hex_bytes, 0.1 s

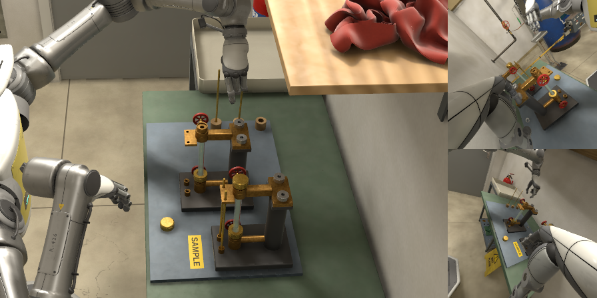R -219 1174 1028, 0 100 0, 70 0 71, 104, tips 9 -10 133, 25 112 135, 7 113 135, -11 113 131. L 82 1193 1496, 8 100 -4, -5 4 100, 34, tips 14 -17 125, 16 -86 128, 7 -47 80, -11 -44 71. Base. Camera 1472, 3 68 73, 100 -5 0

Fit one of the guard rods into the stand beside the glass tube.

80080080080080080000080080080080080080080080080080080080082293C7DC8267CC78BCB080B7E47FA80D82C802800800800800800800800800800
